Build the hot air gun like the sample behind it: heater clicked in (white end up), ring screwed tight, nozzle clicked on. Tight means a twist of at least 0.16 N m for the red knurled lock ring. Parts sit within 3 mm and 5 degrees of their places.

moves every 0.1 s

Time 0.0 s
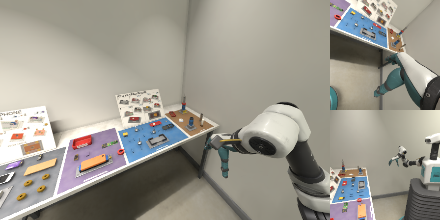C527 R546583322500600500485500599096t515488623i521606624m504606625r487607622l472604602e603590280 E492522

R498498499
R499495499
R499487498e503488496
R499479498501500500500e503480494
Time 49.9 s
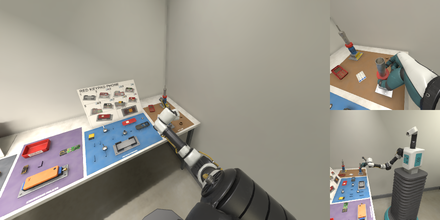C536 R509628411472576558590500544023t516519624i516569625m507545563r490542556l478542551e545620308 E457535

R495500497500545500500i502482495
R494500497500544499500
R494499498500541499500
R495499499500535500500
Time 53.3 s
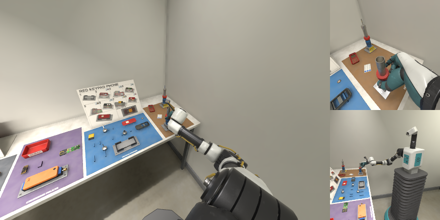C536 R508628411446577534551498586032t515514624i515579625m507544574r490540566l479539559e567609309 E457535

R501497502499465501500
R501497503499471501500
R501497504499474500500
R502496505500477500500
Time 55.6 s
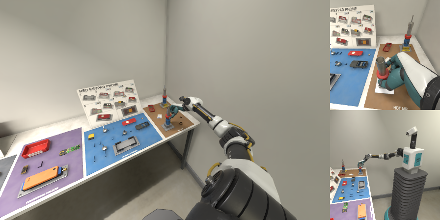C536 R508628412440577478466500594023t515520624i515572625m507544572r490540564l479539558e572588322 E457535

R501498497500511500500t502524494i503477493m500500497r500500497l501500497
R501498496500517500500i503478494m500500497r500500497
R501498496500519500500m500500497l500500498
R500498496500520500500m500500497r500500497l500500498
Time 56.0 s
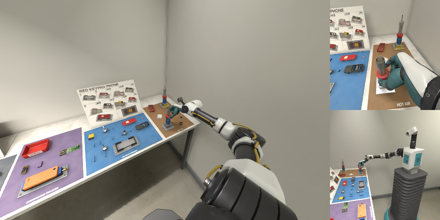C536 R509628411437577491486500599022t515521624i516571625m507544569r491540561l479539555e580585318 E457535

R499498496500520500500
R499498496500521500500t502523494i502477493m500500497r500501497l500501498
R499498496500523500500
R499498496501525501500m500500497l500501498
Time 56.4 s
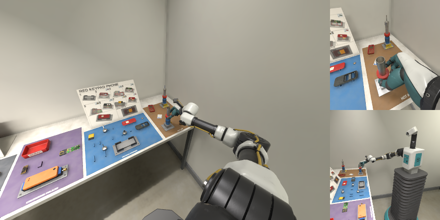C536 R509628411437577508513500599022t515521624i516572625m507544566r491540558l479540553e582588314 E457535

R498499496501528501500m500501498r499501499
R498498496501534500500
R498498496501540500500
R497498496501542500500m500501499r500502499l500501499
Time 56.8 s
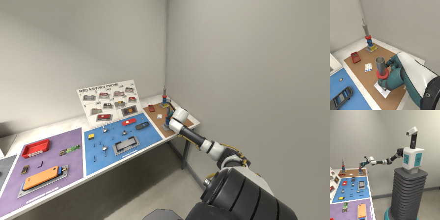C536 R508628411450576540562500579022t515521624i515571625m507545563r490541557l479541551e566610309 E457535

R496498496500542500500
R496499497500542499500
R495499498500542499500
R495498498500542499500
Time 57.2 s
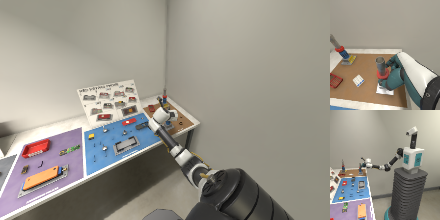C536 R508628410482576562596500528023t515521624i515571625m507546563r490543556l478542551e531621309 E457535

R495498499500541499500
R496499500500537499500
R496498500500534500500
R497498500500529500500
